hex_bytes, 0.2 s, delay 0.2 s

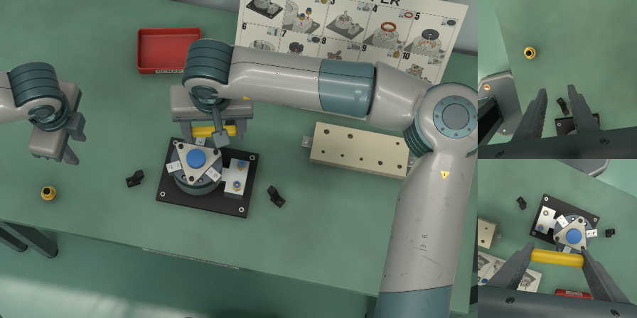R -33 1115 424, 0 100 0, -100 0 -4, 79. L -294 1169 415, 0 100 0, 20 0 98, 36. Base. Camera 1328, 1 95 32, 100 -1 0

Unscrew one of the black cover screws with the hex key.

7E489E7637FA801B1C764800800800800800800B87800800800
